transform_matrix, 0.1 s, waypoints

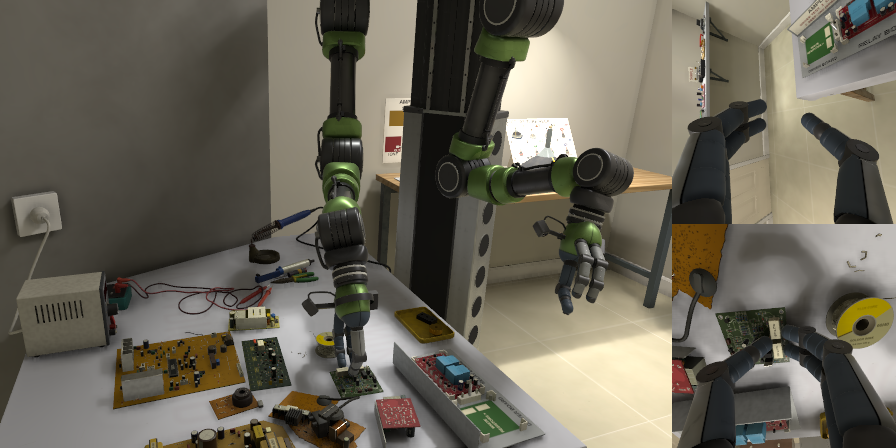R 513 163 22, 0 0 -100, -56 -83 0, 10, tips 0 -21 145, 12 6 146, -12 6 146. L 300 463 169, 77 26 -58, -43 -46 -77, 38, tips 0 28 145, 12 -27 146, -12 -27 146. Base. Camera 1146 644 543, -73 -60 -31, -64 77 2
right matrix: 0.830 -0.558 0.002 0.513 -0.558 -0.830 -0.003 0.163 0.003 0.002 -1.000 0.022; gripper: 0.010; thumb: 0.000 -0.021 0.145; index: 0.012 0.006 0.146; middle: -0.012 0.006 0.146
left matrix: 0.471 -0.433 0.769 0.300 -0.848 -0.463 0.259 0.463 0.244 -0.774 -0.585 0.169; gripper: 0.038; thumb: 0.000 0.028 0.145; index: 0.012 -0.027 0.146; middle: -0.012 -0.027 0.146
base: 0.000 0.000 0.000

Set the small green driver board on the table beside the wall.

right matrix: 0.830 -0.558 -0.002 0.513 -0.558 -0.830 0.004 0.162 -0.004 -0.002 -1.000 0.021; thumb: 0.000 -0.019 0.145
left matrix: 0.471 -0.440 0.764 0.301 -0.849 -0.462 0.257 0.463 0.240 -0.770 -0.591 0.169; thumb: 0.000 0.027 0.145; index: 0.012 -0.026 0.146
